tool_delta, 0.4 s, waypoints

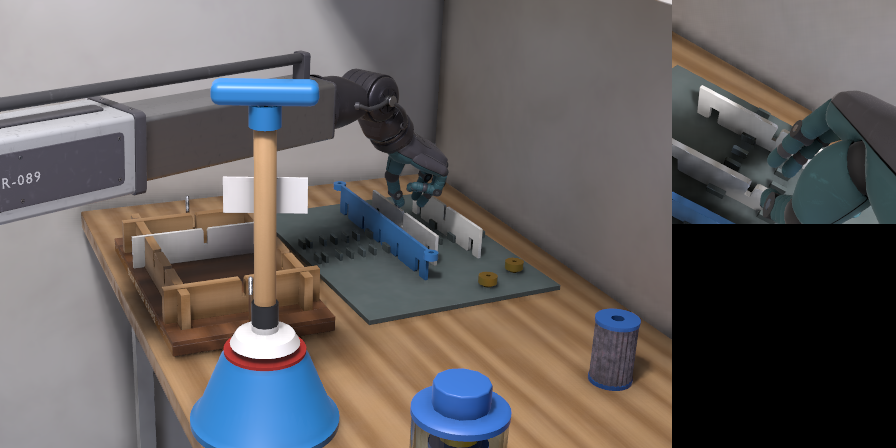R 128 597 1625, -10 97 24, 91 0 41, 18, tips 14 31 122, 24 64 122, 7 64 123, -9 31 78, -18 32 70. Base. Camera 683, 1 37 93, 100 -2 0

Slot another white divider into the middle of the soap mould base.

R490499531500500500499t500500500i500500500r500500499l500500501 B500500500
